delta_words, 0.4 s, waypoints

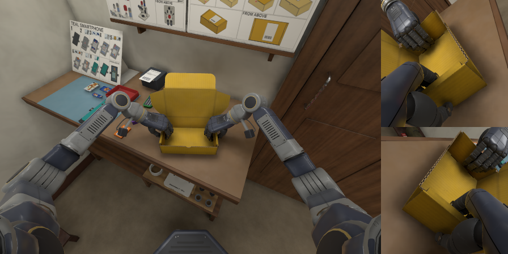R 109 568 407, 0 100 7, -100 0 0, 6, tips 14 37 124, 21 58 125, 4 58 124, -13 58 121, -27 60 109. L -120 561 411, 9 99 7, -100 9 3, 4, tips 16 -41 121, 20 -60 124, 5 -61 123, -12 -62 121, -27 -62 109. Base. Head 0 50. Camera 585, 0 77 64, 100 0 0

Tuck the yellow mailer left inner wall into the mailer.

R left 1 down 1 tipaway 0 close 6t501509497i501499499m500499500r500500500l500500500 L right 4 down 4 away 2 tipleft 3 close 4t504472484i500516494m500507497r500503499l500501499 B500500500
